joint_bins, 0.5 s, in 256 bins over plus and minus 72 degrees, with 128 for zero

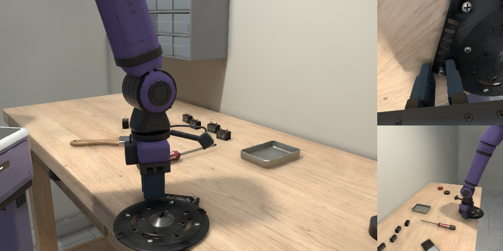R joints -12 41 9 123 -22 16 20, 694 98 23, 1 0 -100, 35 -94 0, 19. Camera 836 -494 331, -12 95 -29, 99 13 1

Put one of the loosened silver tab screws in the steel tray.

128 128 128 128 128 128 128 27
